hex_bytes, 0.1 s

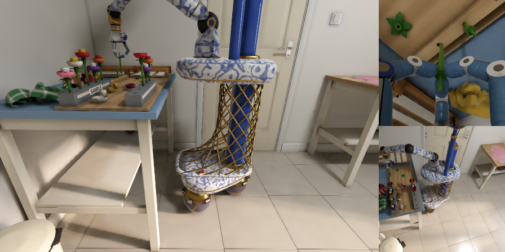R -439 64 1241, -1 100 0, -94 -1 -34, 11, tips 0 -15 132, 11 6 132, -11 6 132. Base. Camera 1015, 0 39 92, 100 -1 0

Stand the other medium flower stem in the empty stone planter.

90C7E477C800800800FFF800800800800800800800800800800800800
